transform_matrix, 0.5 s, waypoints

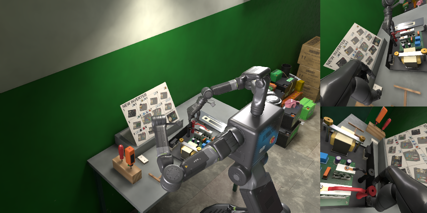R 464 -100 109, 0 -1 -100, 30 95 -1, 18, tips 15 24 124, 15 69 126, 7 45 63, -10 43 56, -22 42 51. L 366 303 273, 0 0 -100, -71 71 0, 19, tips 15 -23 124, 15 -71 125, 6 -43 74, -10 -40 66, -22 -39 59. Base. Camera -531 1197 1375, 58 -57 -57, -70 -71 -1
right matrix: -0.953 0.303 -0.001 0.464 0.303 0.953 -0.007 -0.100 -0.001 -0.007 -1.000 0.109; gripper: 0.018; thumb: 0.015 0.024 0.124; index: 0.015 0.069 0.126; middle: 0.007 0.045 0.063; ring: -0.010 0.043 0.056; little: -0.022 0.042 0.051
left matrix: -0.707 -0.708 0.004 0.366 -0.708 0.707 -0.002 0.303 -0.001 -0.005 -1.000 0.273; gripper: 0.019; thumb: 0.015 -0.023 0.124; index: 0.015 -0.071 0.125; middle: 0.006 -0.043 0.074; ring: -0.010 -0.040 0.066; little: -0.022 -0.039 0.059
base: 0.000 0.000 0.000

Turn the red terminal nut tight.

right matrix: -0.856 -0.516 0.002 0.462 -0.516 0.856 -0.004 -0.102 0.001 -0.005 -1.000 0.109; gripper: 0.019; middle: 0.006 0.043 0.072; ring: -0.010 0.041 0.063; little: -0.021 0.039 0.058
left matrix: -0.708 -0.706 0.005 0.367 -0.706 0.708 -0.001 0.303 -0.003 -0.004 -1.000 0.273; thumb: 0.016 -0.023 0.124; middle: 0.006 -0.044 0.074; little: -0.021 -0.039 0.060
base: 0.001 0.001 0.000
